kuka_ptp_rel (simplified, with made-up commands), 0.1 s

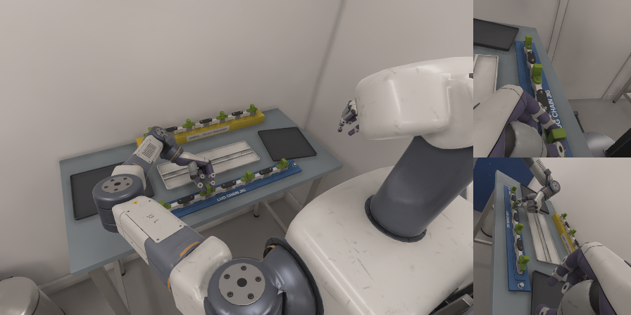R joints 57 101 -57 105 142 -62 -67, 418 -410 202, 13 22 -97, 48 84 26, 15, tips 15 26 124, 15 67 125, 6 44 74, -10 40 66, -21 39 59. L joints 76 21 -93 51 140 -92 -45, 505 75 53, -76 -2 -65, -4 100 2, 2, tips 17 -34 124, 16 -58 125, 7 -45 62, -10 -43 56, -22 -42 51. Torso joints 682. Base. Camera -21 321 712, 62 -41 -67, -49 -87 8

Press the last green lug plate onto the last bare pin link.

R: PTP_REL {A1 -0.02, A2 -0.12, A3 0.07, A4 -0.05, A5 -0.11, A6 -0.03, A7 0.12}
R: GRIP(14.3)
L: PTP_REL {A1 -0.33, A2 -0.16, A3 0.03, A4 -0.42, A5 -0.16, A6 -0.04, A7 -0.34}
L: GRIP(0.4)
L: SET_thumb({thumb_x -0.9, thumb_y -2.6, thumb_z -0.4})
L: SET_index({index_x 0.7, index_y 2.9, index_z -1.4})
